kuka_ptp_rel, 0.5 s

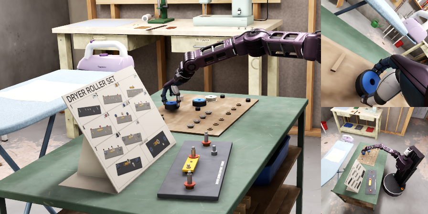R joints 95 67 -121 48 82 -42 48, 504 -631 40, 0 0 -100, 58 -81 0, 51, tips 13 5 104, 20 69 105, 5 69 105, -8 33 52, -17 33 47. Torso joints 535. Base. Camera 984 1396 609, -20 -94 -27, -97 22 -5

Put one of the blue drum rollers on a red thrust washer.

PTP_REL {A1 13.78, A2 8.74, A3 -0.44, A4 30.11, A5 -15.83, A6 -11.74, A7 9.75}
GRIP(36.4)
SET_ring({ring_x 0.2, ring_y 0.8, ring_z -2.9})
SET_little({little_x -1.0, little_y 1.1, little_z -2.7})
SET_torso({t1 1.0})
